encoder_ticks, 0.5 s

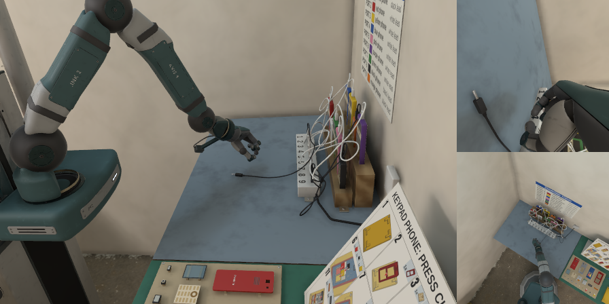R joints -39 35 122 -28 -51, 509 338 59, 59 -13 -79, 22 98 1, 4, tips 17 33 107, 18 61 108, 7 43 74. Torso joints 624. Base. Camera 611 -655 606, -17 87 -46, 99 13 -11
1608,2447,3431,1734,1464,4,17,33,107,18,61,108,7,43,74,624,0,0,2048

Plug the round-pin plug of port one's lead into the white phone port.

1593,2402,3528,1764,1621,4,17,33,107,17,61,108,7,43,74,624,0,0,2048
